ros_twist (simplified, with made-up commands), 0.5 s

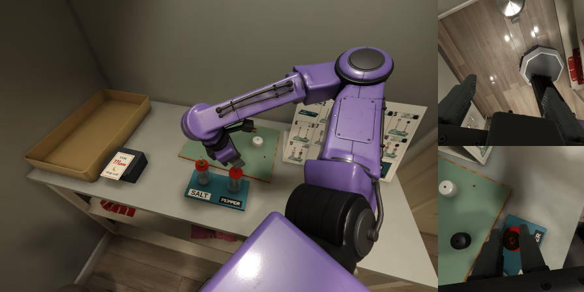R 323 -337 204, -22 -45 -87, -90 44 0, 25. L 364 434 458, 0 0 -100, 0 -100 0, 94. Base. Head -43 50. Camera 107 -53 681, 47 -44 -76, -69 -73 0

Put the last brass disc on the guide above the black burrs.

right_twist: {linear: {x: 0.000, y: 0.001, z: -0.022}, angular: {x: -0.01, y: -0.01, z: 0.00}}
right_gripper: {position: 0.015}
left_twist: {linear: {x: 0.000, y: 0.000, z: 0.000}, angular: {x: 0.00, y: 0.00, z: 0.00}}
left_gripper: {position: 0.094}
cmd_vel: {linear: {x: 0.000, y: 0.000}, angular: {z: 0.000}}
head: {pan: 0.00, tilt: 0.00}
